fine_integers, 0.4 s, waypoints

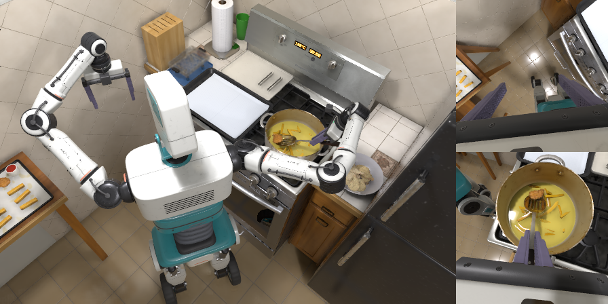R 107 -586 1072, 29 31 -91, 63 -77 -6, 11. L 411 157 1261, 0 0 -100, 0 -100 0, 128. Base. Camera -571 71 2227, 53 -21 -82, -33 -94 2
10683,-58586,107211,-27264,-9538,-5692,1144,41129,15698,126109,31408,12,-7,12800,0,0,0

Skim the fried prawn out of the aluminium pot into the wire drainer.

10574,-58256,105880,-26949,-9969,-6664,16,41124,15698,126111,31408,10,-5,12800,8,2,1
